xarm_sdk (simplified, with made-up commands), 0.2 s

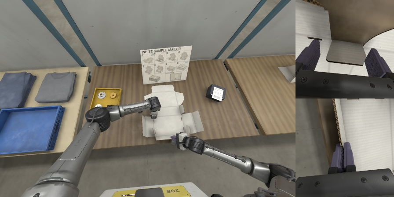R 235 -191 56, 30 51 -81, 94 1 35, 3. L 442 -62 50, 0 0 -100, 100 1 0, 94. Base. Head -4 66. Camera 219 -4 815, 41 -3 -91, -7 -100 0
right.set_servo_cartesian([235.1, -190.7, 56.2, 156.3, -28.1, 102.2])
right.set_gripper_position(25)
left.set_servo_cartesian([441.7, -62.3, 49.6, -179.8, 0.0, 90.4])
left.set_gripper_position(850)
base.move(0.0, 0.0, 0.0)
head.move(-4.1, 66.0)

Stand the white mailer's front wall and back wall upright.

right.set_servo_cartesian([246.8, -190.2, 59.2, 170.6, -29.4, 95.3])
right.set_gripper_position(1)
left.set_servo_cartesian([437.9, -61.9, 43.5, -180.0, 0.0, 90.3])
